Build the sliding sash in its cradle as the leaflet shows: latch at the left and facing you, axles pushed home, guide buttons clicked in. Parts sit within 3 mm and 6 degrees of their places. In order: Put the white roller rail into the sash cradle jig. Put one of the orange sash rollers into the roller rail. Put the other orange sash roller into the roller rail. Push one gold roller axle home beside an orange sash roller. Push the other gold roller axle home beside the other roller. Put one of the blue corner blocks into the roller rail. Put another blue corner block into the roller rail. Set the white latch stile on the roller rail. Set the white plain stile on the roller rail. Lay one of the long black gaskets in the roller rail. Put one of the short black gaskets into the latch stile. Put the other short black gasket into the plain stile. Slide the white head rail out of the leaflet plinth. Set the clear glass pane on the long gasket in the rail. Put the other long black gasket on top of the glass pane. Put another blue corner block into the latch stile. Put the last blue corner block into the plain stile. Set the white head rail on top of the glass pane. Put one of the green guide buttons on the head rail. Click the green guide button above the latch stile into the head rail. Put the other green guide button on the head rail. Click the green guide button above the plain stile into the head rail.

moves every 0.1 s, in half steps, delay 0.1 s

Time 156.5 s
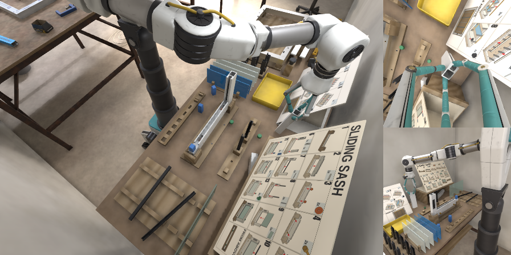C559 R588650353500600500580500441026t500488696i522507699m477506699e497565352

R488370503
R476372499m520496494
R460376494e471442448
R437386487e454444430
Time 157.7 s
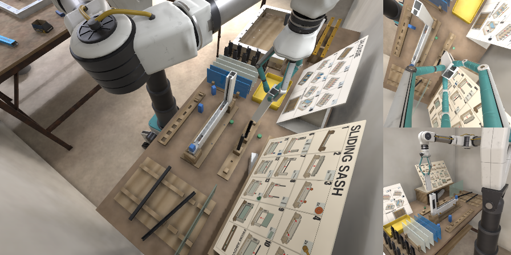C559 R549610343500600501581501442026t500488696i522507699m477506699e465546316

R362498470m520497494
R362500472502498504500
R364498470
R364498470502498504500
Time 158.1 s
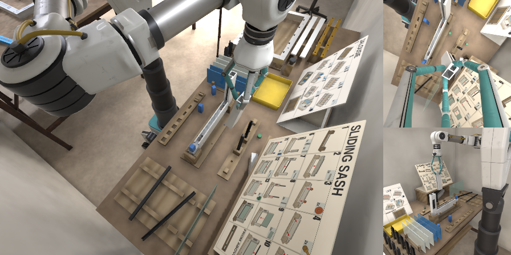C559 R525610338499600502582502443026t500488696i522507699m477506699e443546306

R364498470
R368506471502498504500
R376522473
R401552479
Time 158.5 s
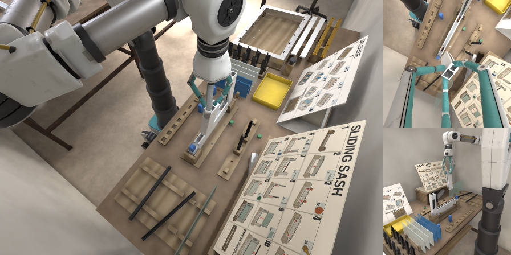C559 R502611332498600503582503444026t500488696i522507699m477506699e420547302

R431576488500500504500
R464588496e458522504
R486580501e482518503
R496552502
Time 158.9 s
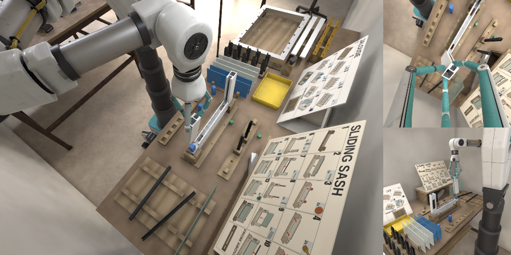C559 R490625329496600503582505444026t500488696i522507699m477506699e405550302

hold
R500504504500500500500
hold
hold
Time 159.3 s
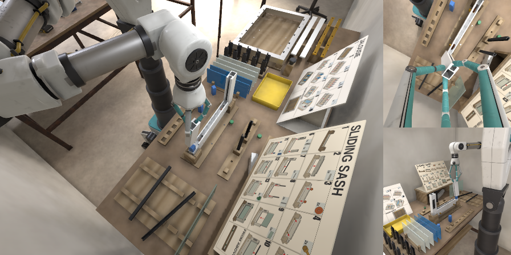C559 R490629329496600503582505444026t500488696i522507699m477506699e405551303

Ri481495495
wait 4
R500496502i481494495
hold
hold
R492498506496494492500
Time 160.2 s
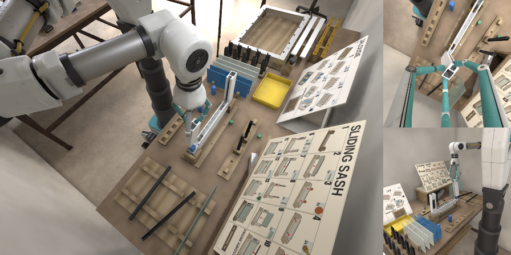C559 R490629329496600503582506444026t500488696i522508699m478506699e405551302

R486500509491488484500
R479500511487484479500
R477500511489484477500
R484498509491488482500
